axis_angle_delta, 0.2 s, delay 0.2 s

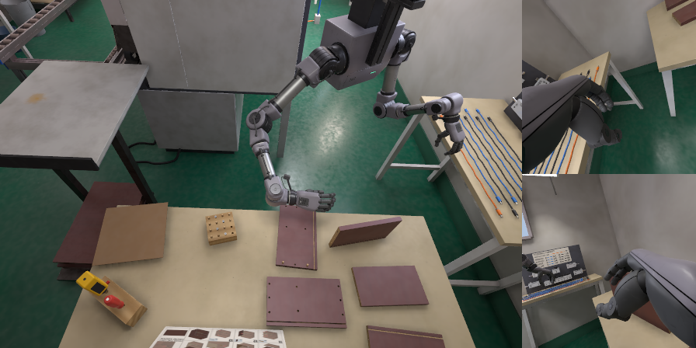R 407 -381 942, 5 93 -37, 84 16 51, 45, tips 15 17 125, 23 77 126, 5 77 125, -14 78 122, -35 78 109. L 463 279 951, 0 -1 -100, -100 -1 0, 44, tips 15 -17 124, 23 -76 125, 5 -76 125, -13 -76 122, -34 -77 110. Base. Camera 785 -939 1855, -52 32 -79, 48 87 3

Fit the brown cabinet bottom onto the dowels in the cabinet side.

right position: 6.3 -5.7 1.3; rotation: 0.42 0.66 -0.62 16.6; thumb: 0.0 0.0 0.0; index: -0.1 0.0 0.0; middle: 0.0 0.0 0.0; ring: 0.0 0.0 0.0; little: 0.0 0.0 0.0
left position: 0.0 0.0 0.0; rotation: -0.56 -0.46 0.68 0.1; gripper: 4.4; thumb: 0.0 -0.1 0.0; index: 0.0 -0.1 0.0; middle: 0.0 -0.1 0.0; ring: 0.0 0.0 0.0; little: 0.0 0.1 0.0
base: 0.0 0.0 0.0
